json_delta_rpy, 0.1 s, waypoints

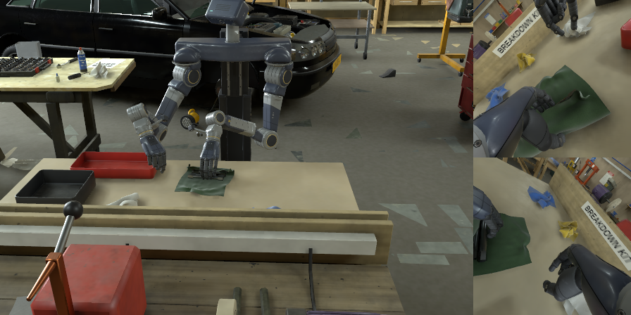R 528 -269 918, 0 1 -100, 76 65 0, 10, tips 15 29 124, 16 65 125, 6 43 74, -10 40 66, -21 39 60. L 408 -95 839, 3 0 -100, -99 14 -3, 59, tips 15 -10 124, 21 -83 125, 4 -83 125, -12 -84 122, -28 -85 109. Base. Camera 2168 138 1744, -90 -5 -43, -5 100 -1

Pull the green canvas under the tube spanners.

{"right": {"position": {"x": -4.4, "y": 3.9, "z": -3.8}, "rotation": {"roll": 2.5, "pitch": -2.0, "yaw": 3.6}, "thumb": {"thumb_x": 0.0, "thumb_y": 0.1, "thumb_z": 0.0}, "index": {"index_x": -0.7, "index_y": 0.5, "index_z": 0.0}, "middle": {"middle_x": 0.3, "middle_y": -0.4, "middle_z": -0.5}, "ring": {"ring_x": 0.0, "ring_y": -0.1, "ring_z": 0.0}, "little": {"little_x": -0.6, "little_y": -0.2, "little_z": 0.1}}, "left": {"position": {"x": 0.3, "y": -0.1, "z": -0.1}, "rotation": {"roll": 0.3, "pitch": 0.5, "yaw": -0.5}, "grip": 0.45, "thumb": {"thumb_x": 0.0, "thumb_y": -7.1, "thumb_z": 0.0}, "index": {"index_x": 0.0, "index_y": 4.0, "index_z": 0.0}, "middle": {"middle_x": 0.0, "middle_y": 2.2, "middle_z": 0.0}, "ring": {"ring_x": 0.0, "ring_y": 5.8, "ring_z": 0.0}, "little": {"little_x": 0.0, "little_y": 5.8, "little_z": 0.0}}, "base": {"forward": 0.1, "left": -0.6, "turn_left": 0.0}}
